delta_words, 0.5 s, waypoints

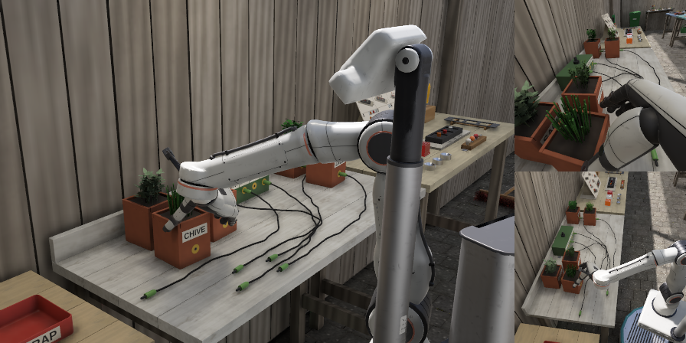R -166 595 1358, -47 76 44, 69 0 73, 136, tips 22 -13 176, 30 146 178, 5 147 178, -18 147 172, -40 145 147. Base. Camera 1573, 0 33 95, 100 0 0

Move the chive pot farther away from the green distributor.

R left 34 down 17 away 32 tipaway 0t500500501i500500500m500500500l500500500 B500500500
